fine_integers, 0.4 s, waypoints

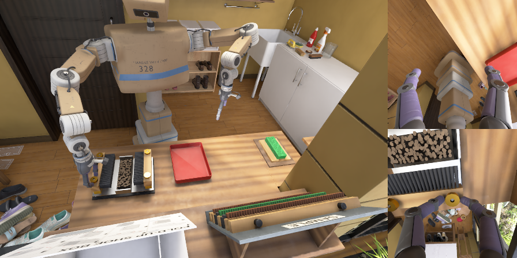R 481 -432 919, 0 0 -100, 90 -45 0, 31, tips 0 -24 146, 0 24 147. L 342 299 987, 0 0 -100, 66 -75 0, 126, tips 0 75 146, 0 -74 147. Base. Camera 1078 -323 1689, -63 38 -68, 45 89 8
48144,-43246,91897,-26698,-16536,48,3137,0,-2426,14575,0,2371,14691,34170,29903,98661,-29404,-10999,-22,12610,0,7456,14602,0,-7404,14655,0,0,0

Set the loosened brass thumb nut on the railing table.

48174,-43187,91872,-26458,-16895,64,1158,0,-1935,14574,0,1771,14591,34192,29873,98642,-29447,-10846,32,12610,0,7456,14602,0,-7404,14655,72,-16,4
